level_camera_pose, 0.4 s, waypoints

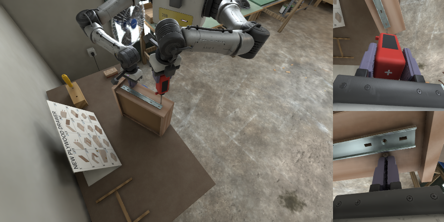R -150 632 567, -3 100 2, -86 -3 51, 3. L 5 421 423, -10 98 17, 89 1 46, 42. Base. Camera 1700, 4 85 53, 100 -5 0
R463658392497600502414497551003 L501605356490598517589501546042 B500500500

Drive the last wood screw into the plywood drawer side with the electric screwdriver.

R463659392497600502414497551004 L501605356490598517589501546032
